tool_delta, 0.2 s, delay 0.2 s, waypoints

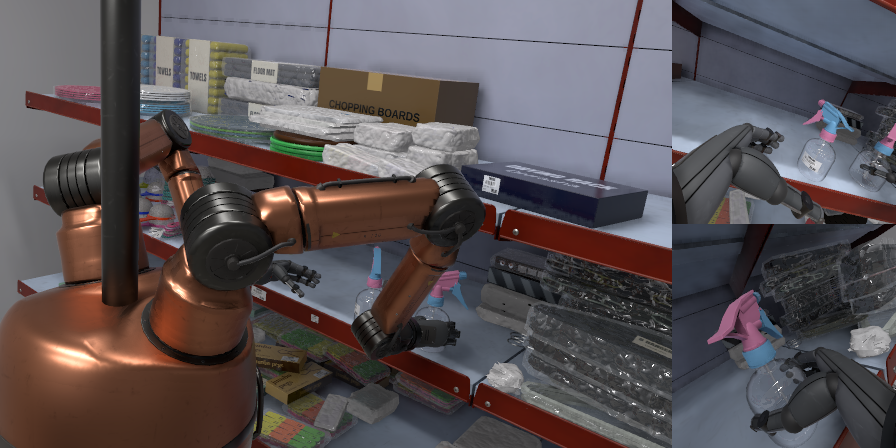R 248 513 1158, 14 30 94, 99 1 -15, 62, tips 14 1 105, 18 76 106, 4 77 105, -11 78 102. L -13 479 1228, 90 34 -27, -31 4 -95, 81, tips 13 10 103, 18 -89 104, 3 -89 105, -11 -90 102. Camera 1720, 3 27 96, 100 -10 0

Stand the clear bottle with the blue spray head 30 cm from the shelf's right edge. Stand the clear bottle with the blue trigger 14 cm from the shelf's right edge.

R494500502500500500485t500527498i499486500m500493500r500496500 L500500500t500500500i500501500m500500500r500500500
